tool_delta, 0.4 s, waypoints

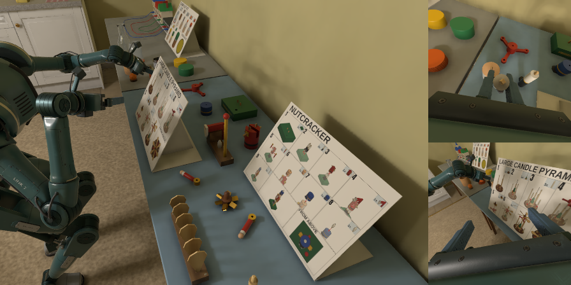R -356 452 802, 25 41 88, 97 -6 -24, 110. L -294 588 1307, 69 60 39, 48 2 -88, 23. Base. Camera 1474, 0 62 79, 100 0 0

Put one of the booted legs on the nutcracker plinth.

R588506460 L596497444492509505487
